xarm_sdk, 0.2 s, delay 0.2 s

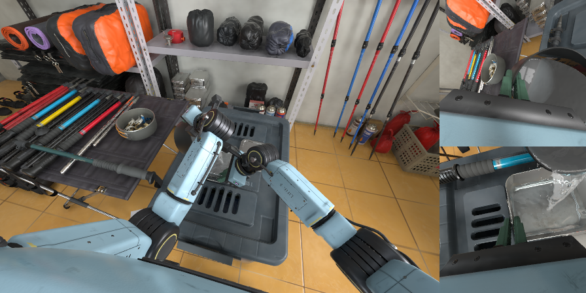R 438 94 493, 5 57 -82, 100 -3 4, 9. L 548 248 639, 54 67 -50, 3 -61 -79, 6. Camera 98 19 1049, 65 16 -74, 24 -97 0
right.set_servo_cartesian([437.5, 94.2, 492.9, 177.2, -34.9, 90.1])
right.set_gripper_position(66)
left.set_servo_cartesian([548.0, 247.6, 639.0, -122.2, -20.5, -26.4])
left.set_gripper_position(49)

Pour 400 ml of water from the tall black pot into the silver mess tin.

right.set_servo_cartesian([437.3, 94.2, 492.9, 177.1, -34.9, 90.1])
right.set_gripper_position(60)
left.set_servo_cartesian([546.7, 242.6, 641.9, -119.7, -19.9, -27.3])
left.set_gripper_position(11)
